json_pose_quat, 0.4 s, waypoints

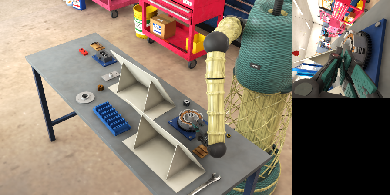R 636 -88 89, -58 -79 -19, 12 15 -98, 6. Camera 1828 531 1301, -61 -49 -62, -62 78 -1
{"arm": {"position": [0.636, -0.088, 0.089], "rotation": [0.196, -0.240, -0.733, 0.606], "gripper": 0.006}}

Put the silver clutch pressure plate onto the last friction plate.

{"arm": {"position": [0.646, -0.108, 0.177], "rotation": [0.207, -0.285, -0.757, 0.550], "gripper": 0.008}}
